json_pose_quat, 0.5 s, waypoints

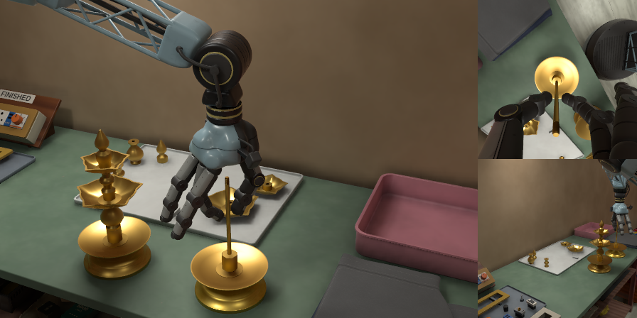R 615 2 189, 0 0 -100, -98 19 0, 16, tips 0 -22 175, 30 109 169, 0 18 177, -30 105 171. Base. Camera 47 -746 780, 55 69 -46, 78 -63 -2
{"arm": {"position": [0.615, 0.002, 0.189], "rotation": [0.000, -0.637, 0.771, 0.002], "gripper": 0.016, "thumb": [0.000, -0.022, 0.175], "index": [0.030, 0.109, 0.169], "middle": [0.000, 0.018, 0.177], "ring": [-0.030, 0.105, 0.171]}, "base": [0.000, 0.000, 0.000]}

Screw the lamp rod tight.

{"arm": {"position": [0.615, 0.001, 0.191], "rotation": [-0.001, -0.915, 0.404, 0.003], "gripper": 0.019, "thumb": [0.000, -0.023, 0.175], "index": [0.030, 0.123, 0.158], "middle": [0.000, 0.020, 0.178], "ring": [-0.030, 0.124, 0.158]}}
